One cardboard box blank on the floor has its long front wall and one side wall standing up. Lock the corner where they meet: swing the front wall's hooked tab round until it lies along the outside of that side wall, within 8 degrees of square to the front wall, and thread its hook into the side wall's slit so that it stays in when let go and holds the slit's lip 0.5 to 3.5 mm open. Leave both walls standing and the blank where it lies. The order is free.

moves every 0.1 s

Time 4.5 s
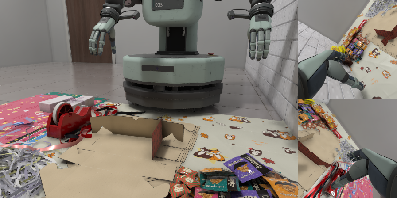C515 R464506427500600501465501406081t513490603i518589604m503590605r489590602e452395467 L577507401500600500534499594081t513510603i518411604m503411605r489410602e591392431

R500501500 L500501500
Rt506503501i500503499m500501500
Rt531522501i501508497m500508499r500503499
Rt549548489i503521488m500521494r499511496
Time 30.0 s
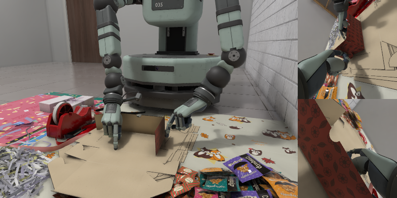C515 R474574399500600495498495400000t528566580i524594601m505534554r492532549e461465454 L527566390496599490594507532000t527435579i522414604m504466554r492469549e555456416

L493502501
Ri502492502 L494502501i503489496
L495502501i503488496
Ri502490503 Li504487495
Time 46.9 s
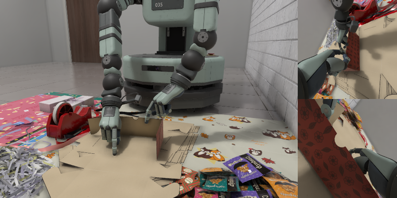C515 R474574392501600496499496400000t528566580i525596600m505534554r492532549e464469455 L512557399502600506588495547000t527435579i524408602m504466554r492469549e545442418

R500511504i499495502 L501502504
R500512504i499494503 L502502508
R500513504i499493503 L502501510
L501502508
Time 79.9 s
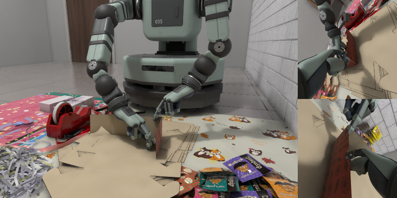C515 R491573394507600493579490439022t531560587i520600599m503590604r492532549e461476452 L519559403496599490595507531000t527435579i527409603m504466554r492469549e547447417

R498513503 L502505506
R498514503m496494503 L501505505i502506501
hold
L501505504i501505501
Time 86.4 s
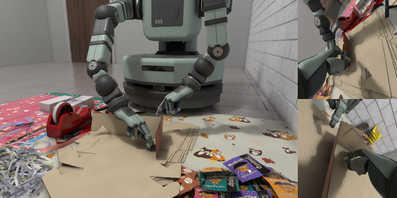C515 R491574393507599493579490439021t531560587i519597601m503590604r492532549e461476452 L521561412496599490595506530000t527435579i524408602m504466554r492469549e547449417

Rm499493503 L499502495
Rm499494503 L499501493
L499501493
Rm498494503 L499501494
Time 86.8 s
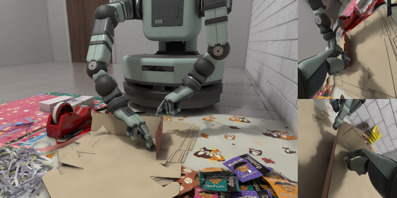C515 R491574393507599493579490439021t531560587i519597601m504592605r492532549e461476452 L521561410496600491595506530000t527435579i525408602m504466554r492469549e547449417

L499501494
L499501494
Rm497493503 L499501493
L499502493i497498499
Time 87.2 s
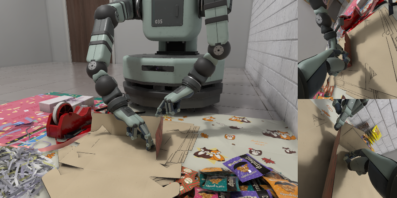C515 R491574393507599493579490439022t531560587i519598600m503592605r492532549e461476452 L520560409496600491595506530000t527435579i527410603m504466554r492469549e547449417

L499501493i497497499
Rm498491503 L499501494
Rm499490503 L499501494i496496499
Rm500489503 L499501495i496496499
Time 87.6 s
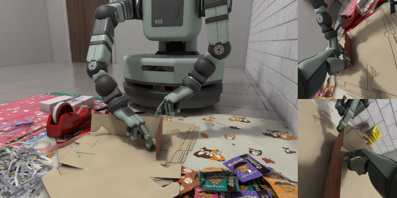C515 R491574393507599493579490439022t531560587i519598600m503592605r492532549e461476452 L520560407496600491595506530000t527435579i527410602m504466554r492469549e547449417

Rm500488502
Rm501488502 Li495496498
Rm501488502 Li494496498
Rm501489502
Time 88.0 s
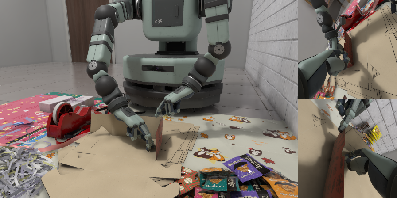C515 R491574393507600493578490439022t531560587i519598600m503592604r492532549e461477452 L520560407496599491595506530000t527435579i526409602m504466554r492469549e547448417

Rm501490503 Li494496499
Rm501491503
Rm501492503
Rm501493503
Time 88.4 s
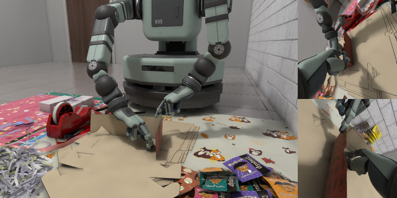C515 R491574393507600493578490439022t531560587i519598600m504593604r492532549e461476452 L520560407496599491595506530000t527435579i523407602m504466554r492469549e547448417

Rm500494504
hold
Li498497498
Rm499491503
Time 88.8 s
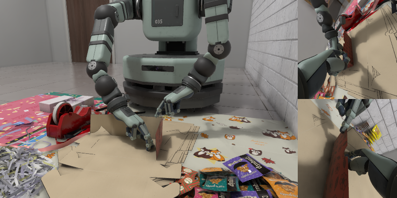C515 R491574393507600493578490439023t531560587i519598600m504594605r492532549e461476452 L520560407496599491595506530000t527435579i522407602m504466554r492469549e547448417

Rm499489503 L499502497i498498499
R500514506m499487502 L499502497i499498499
R499515507m499487502 L499502496
R499515508m499487502 L499502495
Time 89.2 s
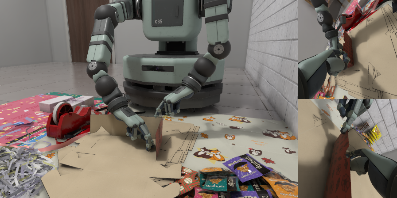C515 R491574393507599492578490439023t531560587i519598600m502593604r492532549e461476452 L520560406496599491595506530000t527435579i523407601m504466554r492469549e547448417

R499515508m501487502 L499502495i499498500
Rm502488502 L499502494i498499500
Rm504489503 L499503494i498498499
Rm506491503 L500503494
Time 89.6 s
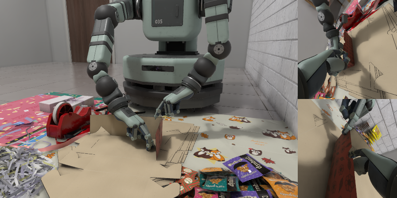C515 R491574394507599492578490438023t531560587i519598600m502594603r492532549e461476452 L519560405496600491595506529000t527435579i525409602m504466554r492469549e547449417

Rm507493503 L500502493
Rm507494504 L499502493i496497499
Rm507494504 L499502493
Rm506494504 L499502494i495497499
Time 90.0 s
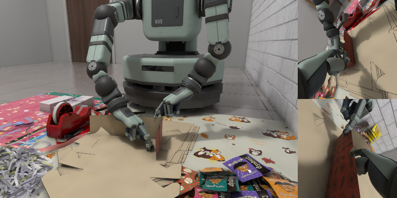C515 R490574394506599492578490438025t531560587i519598600m505597603r492532549e461476452 L519560404496600491595506529000t527435579i526409602m504466554r492469549e547449417

R502514508m504492504 L499502494i494497499
L500503495i494496499
hold
R501513506 Li494496499
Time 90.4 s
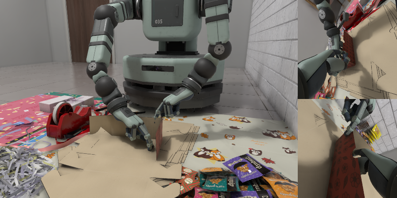C515 R490574394507599492578490438026t531560587i519598600m506600603r492532549e461476452 L519560403496600491595506529000t527435579i525409602m504466554r492469549e548449417

Li494496499
hold
Li494496498
Li494495498
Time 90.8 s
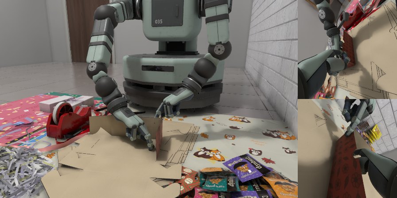C515 R490574394507599493578490438026t531560587i519598600m507600603r492532549e461477452 L519561403496600491595506529000t527435579i524408602m504466554r492469549e548449417

hold
Li494496498
L499502496i495495498
L499502495
